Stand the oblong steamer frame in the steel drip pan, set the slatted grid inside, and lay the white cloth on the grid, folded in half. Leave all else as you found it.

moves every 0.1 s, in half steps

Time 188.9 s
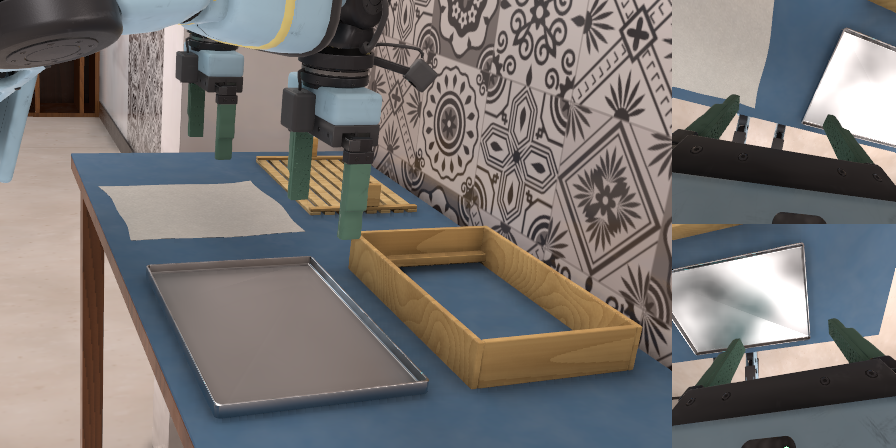C518 R505573460500600500542500409110e454518402 L466580546500600500542500409110e429536612

hold
R500494500 L500494500e503512500
R500478500e494474503 L499478499e509524495
R500462500e491456502 L499462499e511526488
R500454500e493448504 L500456500e508516485
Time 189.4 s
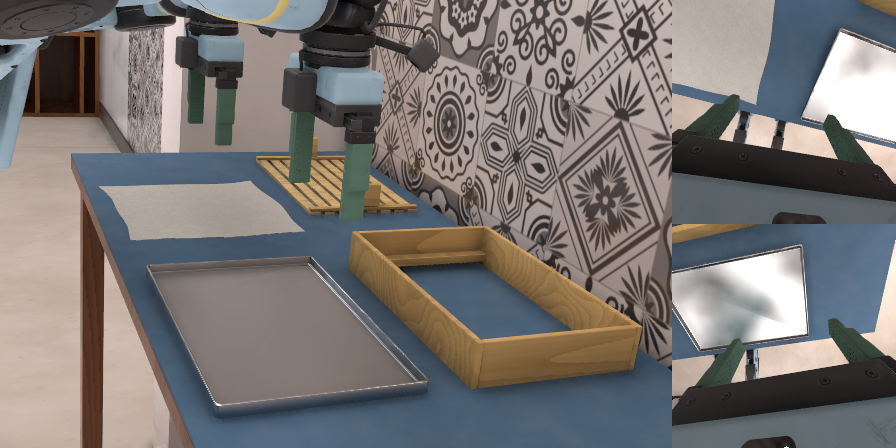C518 R505567460500600500542500409110e453513402 L466574545500600500542500409110e430539611

R500458500e494450503 L500460500e505510485
R500472500e497458503 L500474500e504514483
Re500476503 Le505526485
hold
hold
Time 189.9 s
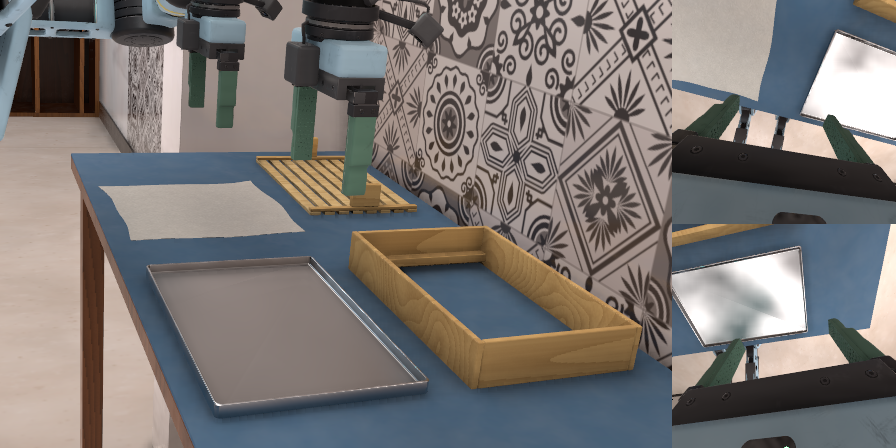C518 R505562460500600500542500409110e453504403 L466570546500600500542500409110e431544607

R500498500
hold
B501500500
B508496497
B520488493
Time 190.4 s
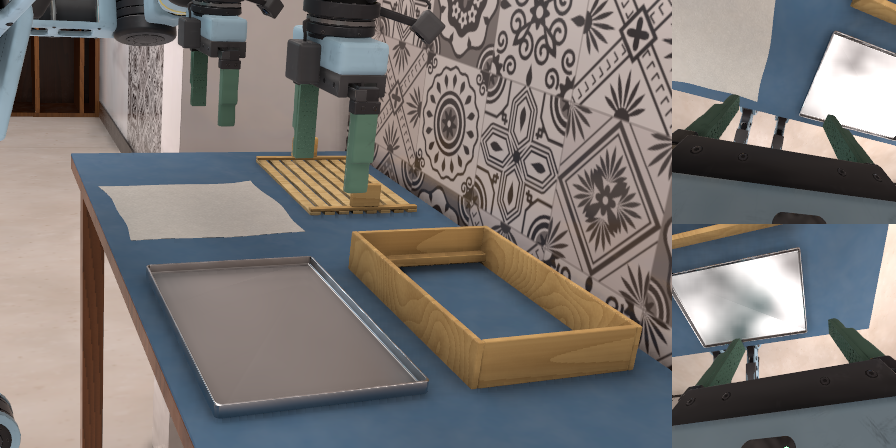C518 R506561459500600500542499409110e453504403 L467569545501600500541499409110e433544607

B533480489
B542474487
B547472485
B545473485
B538477487
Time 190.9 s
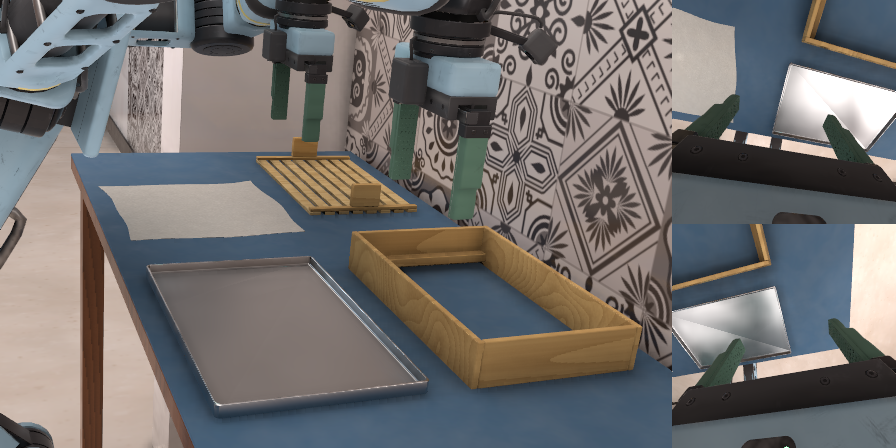C518 R531562448500600500537500407110e473504396 L497570536500600500537500407110e462544600

B526484491
B512493496
hold
hold
hold
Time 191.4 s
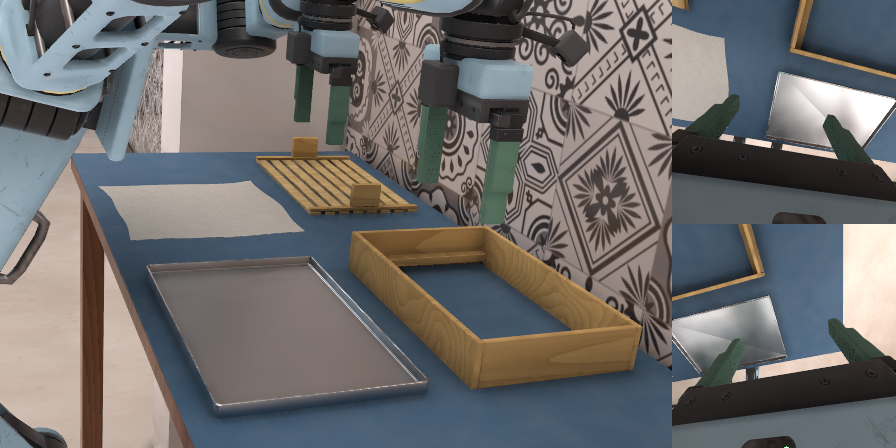C518 R535561446500600500536500407110e479504393 L501569535500600500536500407110e472544598

hold
hold
hold
hold
hold
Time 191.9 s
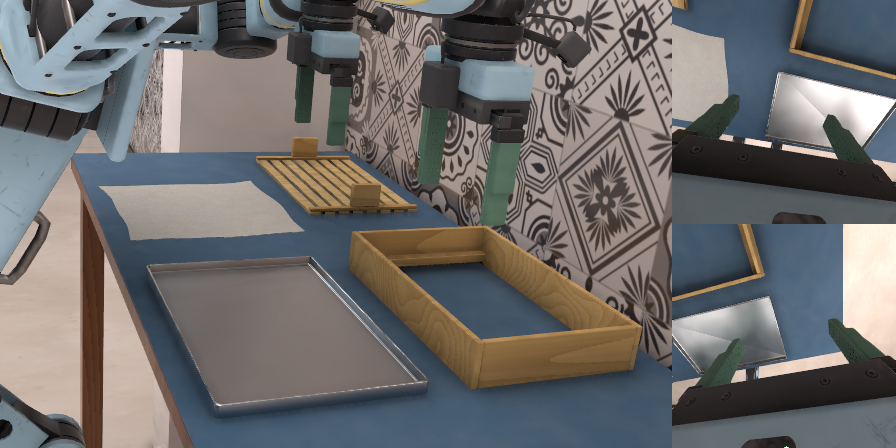C518 R535562446500600500536500407110e479504393 L502569534500600500536500407110e471544598

R502502496
R502506487501502499500
R503510479503502497500
R503514473503502497500
R503520468503504497500e490548468
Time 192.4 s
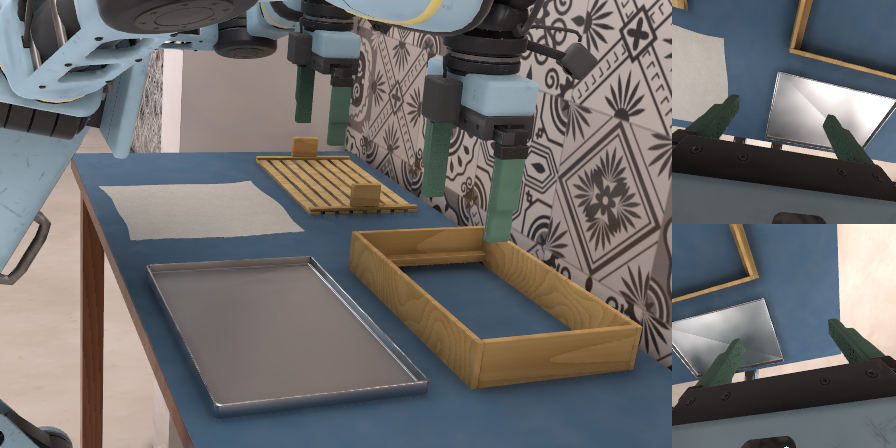C518 R536564441502600501534501406110e477508390 L502569534500600500536500407110e472544598

R503528465504504496500
R505536466506504495500
R504540469506504495500
R506546476507504493500
R505550485507502493500
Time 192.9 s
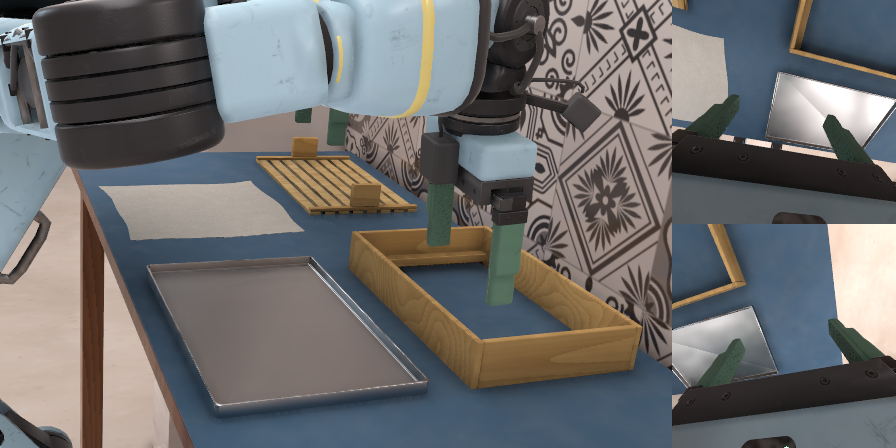C518 R537575433507599508531505405110e474528381 L502569534500600500536500407110e471544598

R506552495507500493500
R508552506507498493500
R510552518507498493500e510588508
R510548526506498495500e508584512
R510542532506496495500e512584519
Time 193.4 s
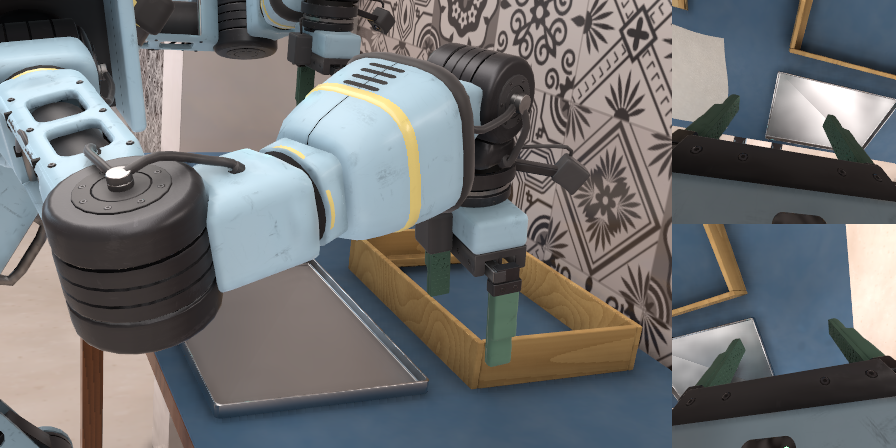C518 R539589437512598515533510406110e476554381 L502569534500600500536500407110e472544598

R511532536507496493500e514574525
R508530539506496495500e514564525
R508520536506496495500e514552525
R507516532504496496500e512542522
R506510524502498496500e510526518
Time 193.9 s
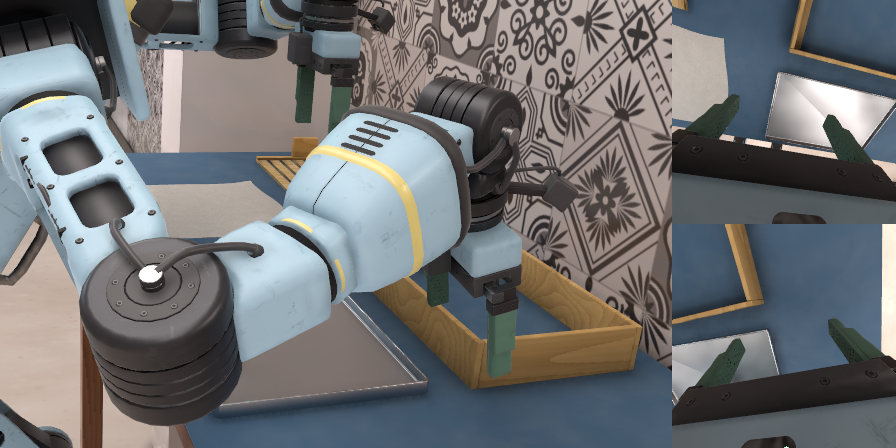C518 R542595446516597520537513408110e479571387 L502569534500600500536500407110e472544598

R503506516e507514510
R501502507501500499500e501510504
hold
R499500499
hold
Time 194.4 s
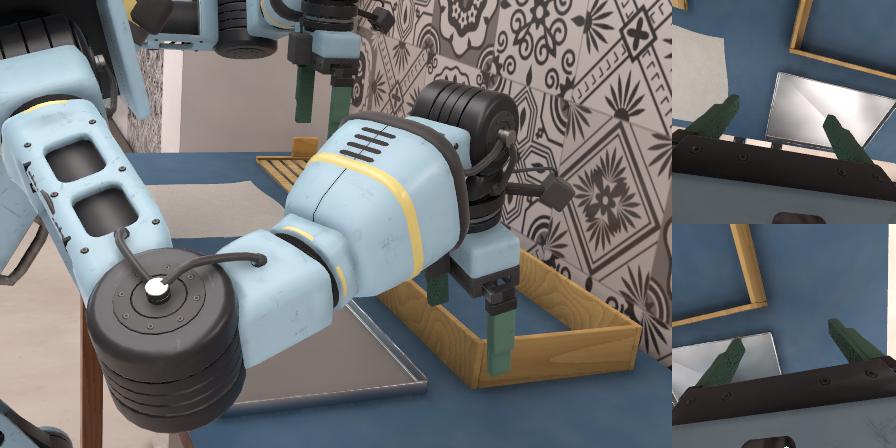C518 R542595447517596521537513408110e480573388 L502569534500600500536500407110e472544598

R500500500500500500479 L500500500500500500479
R507500507497500503500e512490505 L510508505e498492504
R516502515495500507460e530484516 L524520508500500503460e497484511
R531502526491500511474e556506544 L543536518498500504460e495478512
R545504538486500515467e577520574 L560552524497498505460e495476510
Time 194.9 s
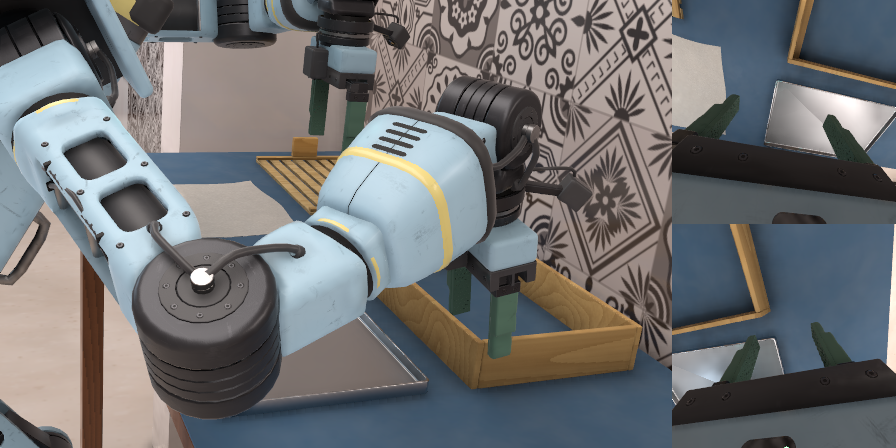C518 R546596451511598516536511407061e486572393 L508575537498600499536500407109e471541599

R554502548482498519500e586504587 L572562529495498507500e500490497
R557502551481498520482e586480590 L579566531495500507460e507514483
R555500553481498520500e578468586 L578568530495500507460e510528469
R553500550482498519500e569462586 L575566530497500505463
R543498539485500513500e550464571 L561552523498500504500
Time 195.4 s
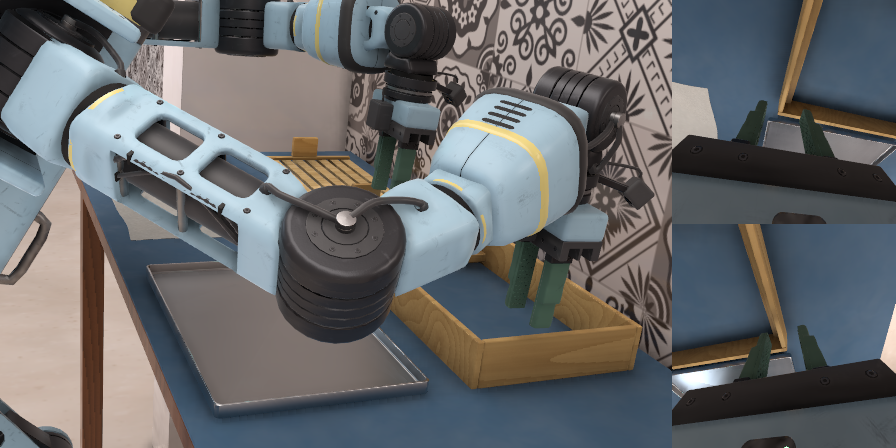C518 R561596465492600499537502407036e508567416 L528593545490599496536500407037e473544594

R531498526490500509500e531472550 L542536514500500503500
R518498514e517482525 L521520505
L507508502500500500500
hold
hold
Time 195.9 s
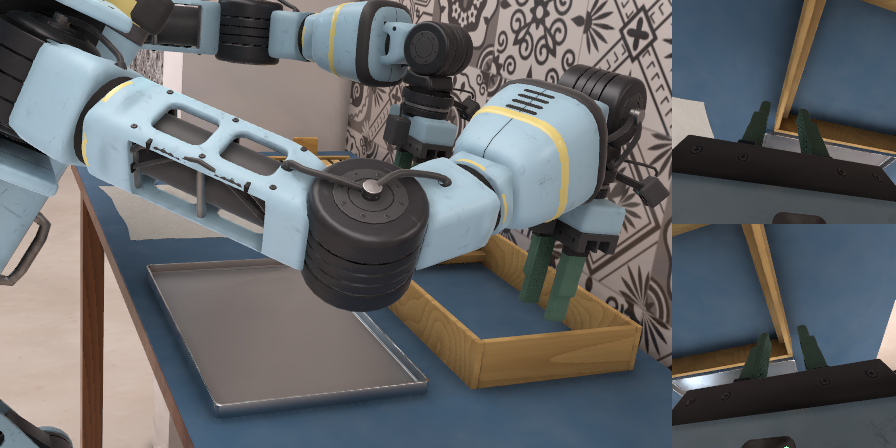C518 R564596467489599496537500407036e513563423 L533596546489599496536500407036e474546589

hold
hold
R505510503 L507510502
R514522506e505494509 L514520506
R519536510499500501500e505492512 L519534507
R519542510e505496512 L521544508
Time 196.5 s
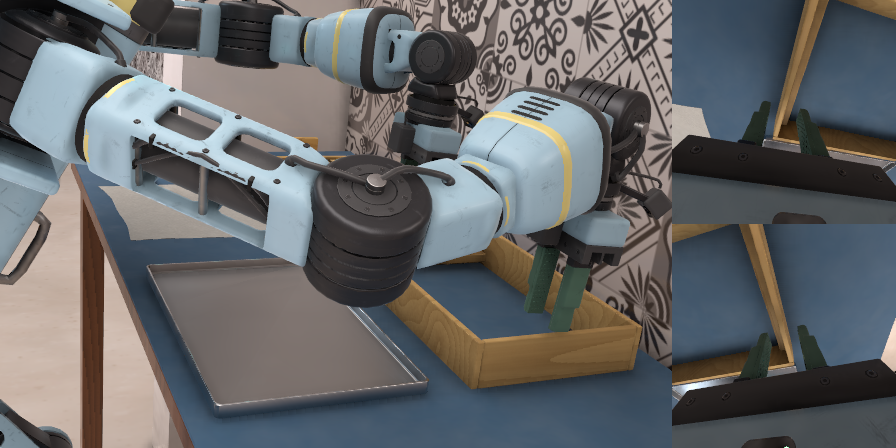C518 R566600468488599495537500407036e513563425 L535600547489599496536500407036e474547587

R512546508e501500504 L514550504
R505544503e499504499 L507544502
R501534499 L501536499
R500524500 L500524500
R500512500 L500512500
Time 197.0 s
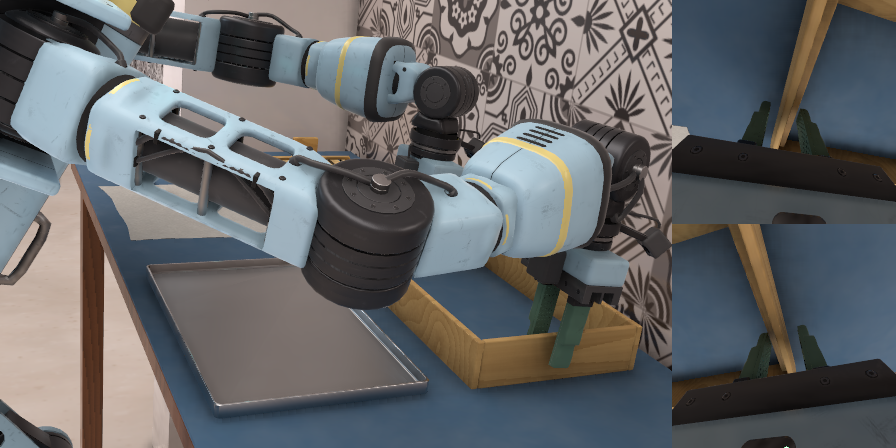C518 R568611469488599495537500407036e513564425 L537611547489599496536500407036e474552584

hold
hold
R500500500500502500464 L500500500499500499464
hold
hold
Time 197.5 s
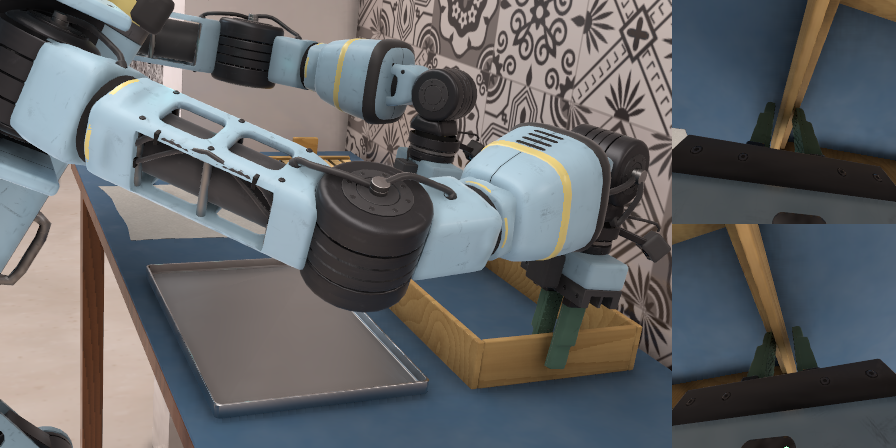C518 R568611469488599495536500407016e513564425 L537611547489599495536500407017e474553585

hold
hold
hold
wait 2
R501486499 L500484500
R501468499 L500468500
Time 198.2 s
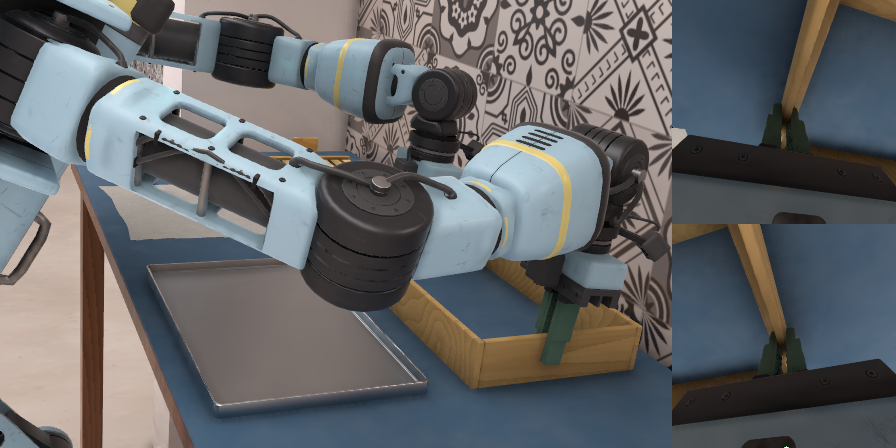C518 R568610469488599495536500407008e513564425 L537610547489599496536500407008e474552584

R499442499499500499500 L500442500
R496426498e506454492 L496426498
R483428493e501440475 L482426492
R467442484e491446457 L466440483
R442466471e475466436 L444464470499500501500
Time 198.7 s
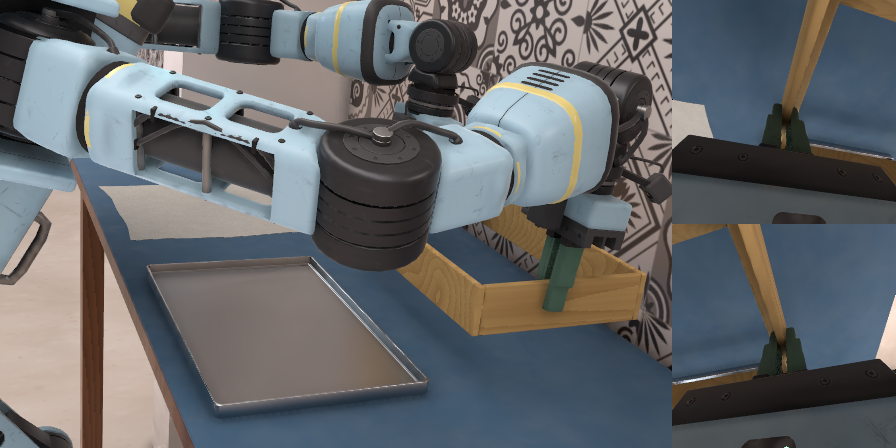C518 R565594468489599495536500407008e513553420 L533594546490599496536500407008e474545589

R423484459 L424482458
R409498453 L411498451e489508539
R406504452 L406502450e490508533
R406504452 L406504450e492512524
R406504452 L406504450e495514512
